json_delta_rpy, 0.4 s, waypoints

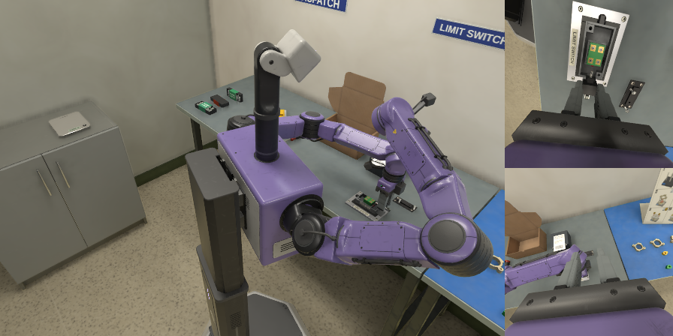R 462 -116 388, 75 17 -64, 23 -97 0, 31. L 499 -42 62, 0 0 -100, 96 29 0, 25. Base. Camera -270 -679 942, 30 72 -62, 92 -39 -2

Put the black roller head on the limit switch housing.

{"right": {"position": {"x": -0.1, "y": 0.1, "z": 0.0}}, "left": {"position": {"x": 0.8, "y": 0.2, "z": -9.0}, "grip": 0.01}}
